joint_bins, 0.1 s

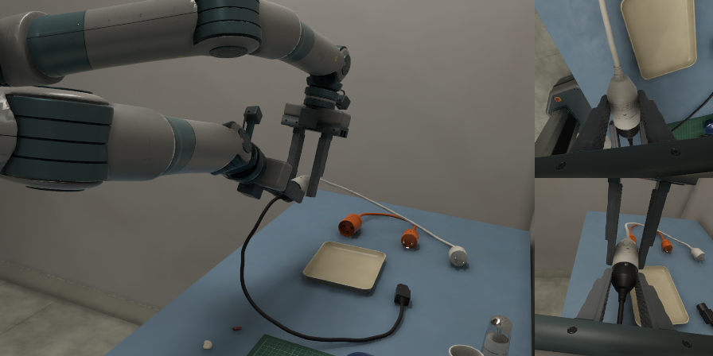R joints 88 -20 -104 69 -114 20 31, 551 482 971, 17 84 -51, 98 -20 0, 36. L joints 105 2 107 83 72 91 -2, 561 532 969, -6 -28 -96, 98 -20 0, 41. Torso joints 685. Camera 857 -525 1330, -31 90 -30, 93 35 7

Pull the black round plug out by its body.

128 130 128 131 129 128 128 50 128 128 128 128 128 128 128 60 128
